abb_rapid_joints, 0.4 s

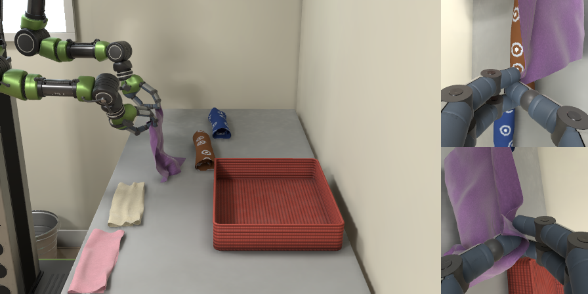R joints 1 -19 107 29 -79 -32, 451 -90 986, 68 60 -43, 54 -1 84, 0, tips 0 -3 140, 12 7 144, -12 7 144. L joints -14 -21 114 6 -79 4, 446 112 985, 78 -23 -59, -60 1 -80, 0, tips 0 0 144, 12 -3 147, -12 0 145. Torso joints 815. Base. Camera 671 -1801 1587, 0 93 -37, 100 0 0
T_ROB_R: MoveAbsJ [0.8,-18.5,106.7,28.5,-79.0,-32.0], vmax, fine, tool0;
T_ROB_R: g_MoveTo 0.0;
T_ROB_R: Set_thumb [0.0,-2.7,140.4];
T_ROB_R: Set_index [11.5,7.0,144.3];
T_ROB_R: Set_middle [-11.5,7.1,144.2];
T_ROB_L: MoveAbsJ [-14.1,-21.5,114.2,6.5,-78.8,3.6], vmax, fine, tool0;
T_ROB_L: g_MoveTo 0.0;
T_ROB_L: Set_thumb [0.0,0.0,144.0];
T_ROB_L: Set_index [11.5,-3.3,147.3];
T_ROB_L: Set_middle [-11.5,0.5,145.4];
Set_torso [815.3];
Set_base [0.0,0.0,0.0];

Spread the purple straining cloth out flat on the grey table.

T_ROB_R: MoveAbsJ [-0.2,-21.9,104.9,28.0,-74.5,-32.3], vmax, fine, tool0;
T_ROB_R: Set_thumb [0.0,13.5,130.6];
T_ROB_R: Set_index [11.5,-8.2,137.1];
T_ROB_R: Set_middle [-11.5,-8.8,136.1];
T_ROB_L: MoveAbsJ [-16.8,-25.0,112.3,5.3,-73.9,6.6], vmax, fine, tool0;
T_ROB_L: Set_thumb [0.0,-24.1,127.8];
T_ROB_L: Set_index [11.5,20.4,133.9];
T_ROB_L: Set_middle [-11.5,19.0,134.4];
